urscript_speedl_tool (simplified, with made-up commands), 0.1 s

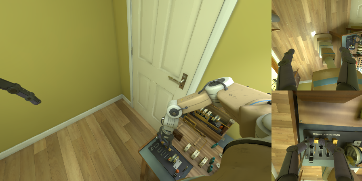R 178 714 326, 0 100 0, 63 0 -77, 12, tips 0 -17 146, 0 12 145. L -331 208 168, 0 100 0, 87 0 50, 126, tips 0 75 146, 0 -74 147. Base. Head -30 40. Camera 738, 0 65 76, 100 0 0

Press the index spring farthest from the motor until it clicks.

right: speedl(in_tool([-0.001, -0.002, -0.034, 0.00, 0.00, 0.00]), a=5)
right: rq_move(214)
right: set_thumb([0.000, 0.000, 0.000])
right: set_index([0.000, 0.012, 0.006])
left: speedl(in_tool([0.000, 0.000, 0.000, 0.00, 0.00, 0.00]), a=5)
left: rq_move(0)
left: set_thumb([0.000, 0.000, 0.000])
left: set_index([0.000, 0.000, 0.000])
set_base([0.000, 0.000, 0.00])
set_head([0.00, 0.00])
